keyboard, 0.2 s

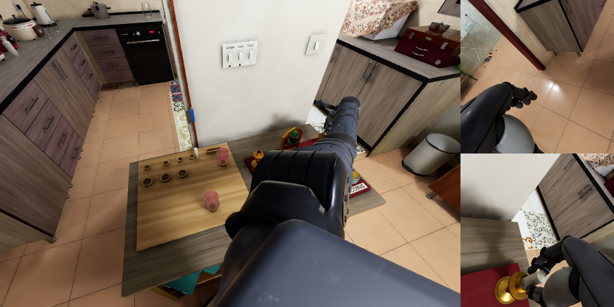R 479 587 713, 0 100 0, 40 0 92, 10, tips 14 33 124, 24 60 125, 5 58 125, -10 43 56, -22 42 51. L -469 429 -211, 0 100 0, 96 0 -29, 96, tips 15 12 123, 21 -106 124, 4 -106 125, -13 -107 122, -28 -104 102. Base. Head -61 47. Camera 726, 0 73 68, 100 0 0

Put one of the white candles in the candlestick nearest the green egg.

R> z5 thumb 0 -3 0 index -1 3 0 middle 0 4 0
